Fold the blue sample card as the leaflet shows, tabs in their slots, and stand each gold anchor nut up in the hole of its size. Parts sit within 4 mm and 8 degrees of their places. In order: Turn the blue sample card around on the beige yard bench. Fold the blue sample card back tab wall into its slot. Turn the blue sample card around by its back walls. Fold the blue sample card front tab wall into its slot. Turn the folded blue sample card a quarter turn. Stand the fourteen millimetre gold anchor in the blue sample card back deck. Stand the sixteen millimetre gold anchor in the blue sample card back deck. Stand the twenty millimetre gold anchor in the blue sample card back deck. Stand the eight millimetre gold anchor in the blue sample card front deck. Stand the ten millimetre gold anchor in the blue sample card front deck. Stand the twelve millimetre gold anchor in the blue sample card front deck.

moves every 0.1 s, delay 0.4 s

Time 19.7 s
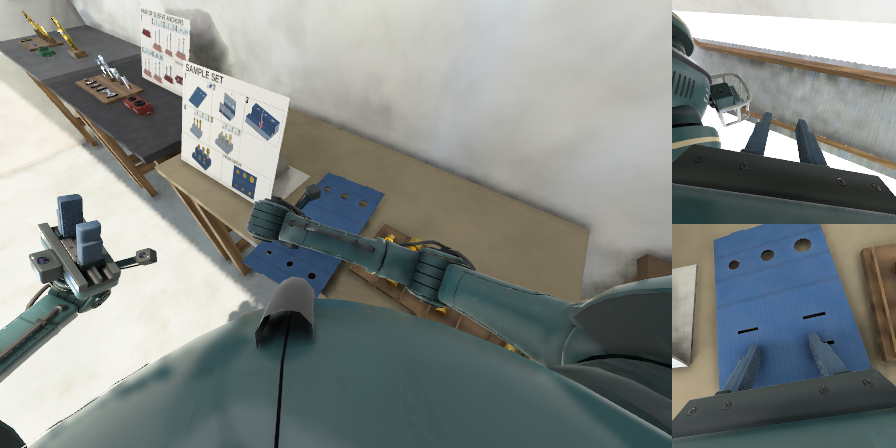C552 R486627342528582550587500451067e542595295 L422558297558420512435463566035e380582219 E491552

R499500500500500500497e507480522
Re508474525
R500500500500500500500e506473524
Re504471523
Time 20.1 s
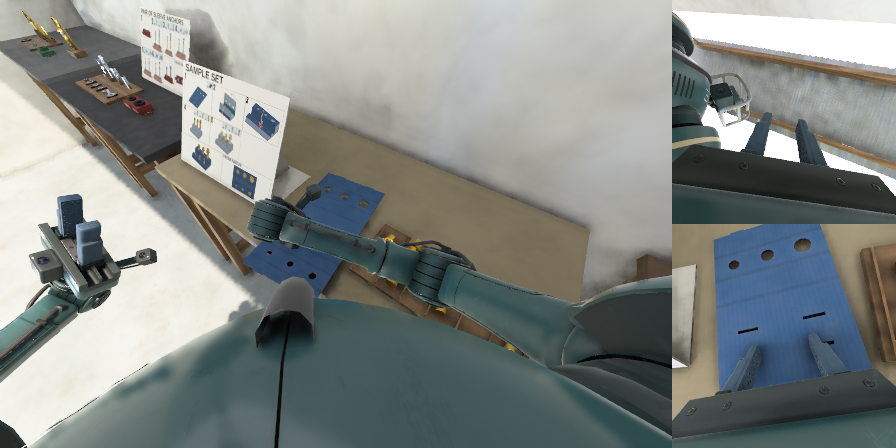C552 R486627342528582550587500451067e543594297 L422558297558420512435463566035e380582219 E491552

Re502470521
R500500501499500500497e500468519
R500500500499500500497e498470517
R501500500500500500497e498481510
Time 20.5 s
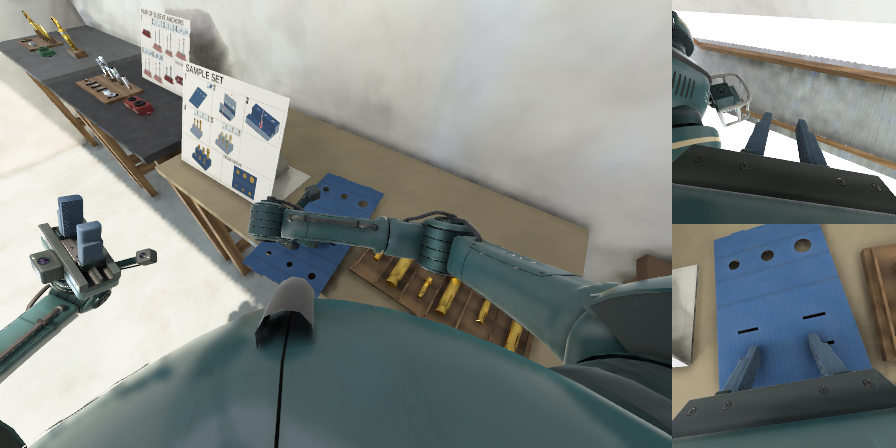C552 R486627342528581551587500451067e545585304 L422558297558420512435463566035e380582219 E491552

Re499492504
R500500500
R499500500500500500497
R499500500500500500497
